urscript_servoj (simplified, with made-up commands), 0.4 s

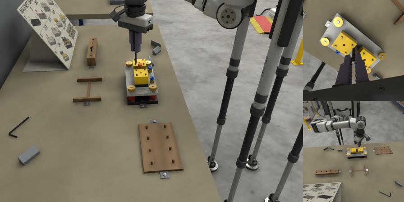R joints 38 102 -73 115 -72 100 -152, 634 148 182, 0 0 -100, 78 -63 0, 8. Torso joints 620. Base. Camera 688 1062 608, -10 -81 -58, -99 11 2
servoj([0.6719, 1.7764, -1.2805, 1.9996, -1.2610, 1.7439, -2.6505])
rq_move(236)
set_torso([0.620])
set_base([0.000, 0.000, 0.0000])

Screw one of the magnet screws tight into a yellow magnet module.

servoj([0.6257, 1.7738, -1.2829, 2.0275, -1.2597, 1.7326, -2.6536])
rq_move(255)
set_base([0.000, 0.000, -0.0001])
